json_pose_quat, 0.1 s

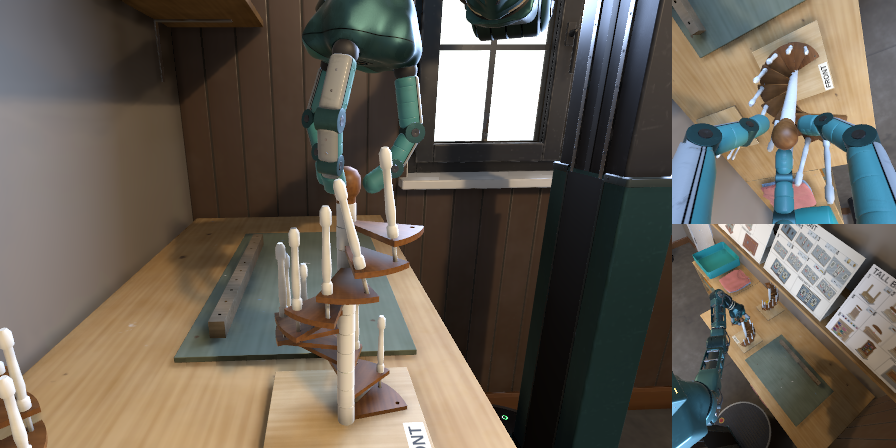R 453 435 281, 14 5 -99, -60 80 -4, 33, tips 0 -25 153, 21 12 152, -22 13 153. Base. Camera 473 779 337, -3 -96 -28, -100 3 -1
{"arm": {"position": [0.453, 0.435, 0.281], "rotation": [0.073, -0.319, 0.945, 0.002], "gripper": 0.033, "thumb": [0.000, -0.025, 0.153], "index": [0.021, 0.012, 0.152], "middle": [-0.022, 0.013, 0.153]}, "base": [0.000, 0.000, 0.000]}

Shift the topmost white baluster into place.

{"arm": {"position": [0.452, 0.435, 0.293], "rotation": [0.073, -0.347, 0.935, 0.004], "gripper": 0.034, "thumb": [0.000, -0.025, 0.152]}}
